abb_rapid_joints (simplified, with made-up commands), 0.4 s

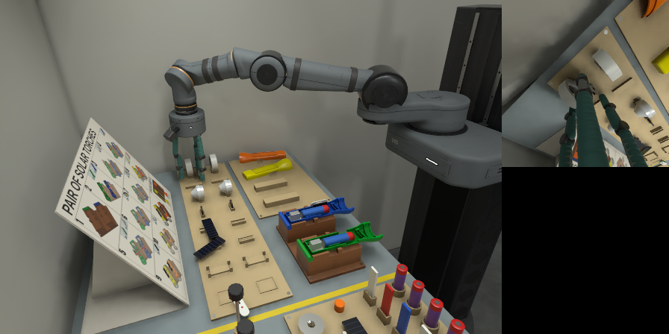R joints 17 9 72 29 -27 92 36, 686 -276 828, 3 0 -100, -100 0 -3, 62. Torso joints 703. Base. Camera 768 640 1324, -25 -84 -48, -95 31 -6
MoveAbsJ [16.7,9.5,72.3,29.0,-26.8,92.0,36.1], v10, fine, tool0;
g_MoveTo 61.9;
Set_torso [702.9];
Set_base [0.0,0.0,0.0];

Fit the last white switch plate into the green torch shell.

MoveAbsJ [17.0,9.1,72.5,28.6,-26.9,92.4,36.1], v10, fine, tool0;
g_MoveTo 47.9;
